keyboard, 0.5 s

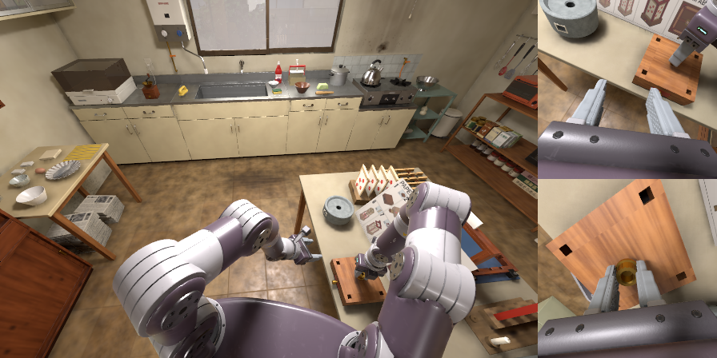R 372 831 281, 0 100 0, 97 0 -26, 27. L 175 745 344, 71 64 28, 37 0 -93, 57. Base. Camera 1670, 0 71 70, 100 0 0

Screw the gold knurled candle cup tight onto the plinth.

R> z15
